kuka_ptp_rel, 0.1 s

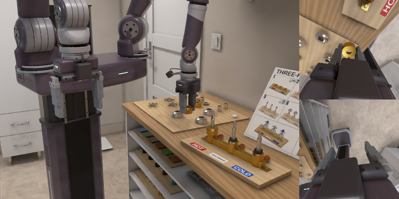R joints 3 9 20 121 0 31 -3, 359 -206 260, 0 0 -100, 0 -100 0, 94. L joints 41 22 44 122 3 -8 -42, 221 330 104, -1 0 -100, 4 -100 0, 41. Torso joints 847. Base. Camera 1013 -526 491, -74 61 -29, 64 77 -1

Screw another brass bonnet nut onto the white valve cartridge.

R: PTP_REL {A1 -0.02, A2 -0.22, A3 0.50, A4 -0.30, A5 -0.01, A6 0.02, A7 0.02}
L: PTP_REL {A1 -1.49, A2 -0.26, A3 -1.37, A4 0.00, A5 -1.97, A6 1.60, A7 7.54}
L: GRIP(31.5)
